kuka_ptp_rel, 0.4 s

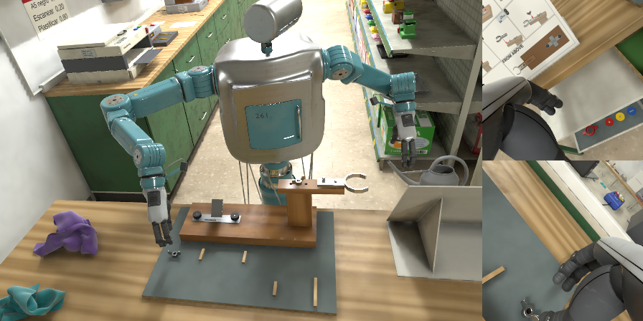R joints 102 65 -97 100 65 -56 44, 586 -354 101, 0 0 -100, 100 -1 0, 37, tips 15 21 125, 24 73 125, 6 73 125. L joints -18 51 42 144 61 -93 22, 330 388 82, -13 0 -99, -99 0 13, 96, tips 15 12 123, 21 -106 124, 4 -106 125. Torso joints 242. Base. Camera 1286 -91 812, -81 -4 -58, 5 99 -13

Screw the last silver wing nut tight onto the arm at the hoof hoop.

R: PTP_REL {A1 0.00, A2 -0.32, A3 -2.45, A4 -0.38, A5 -1.08, A6 2.18, A7 1.22}
R: GRIP(37.5)
L: PTP_REL {A1 -0.02, A2 0.00, A3 -0.11, A4 -0.05, A5 -0.09, A6 0.07, A7 -0.01}
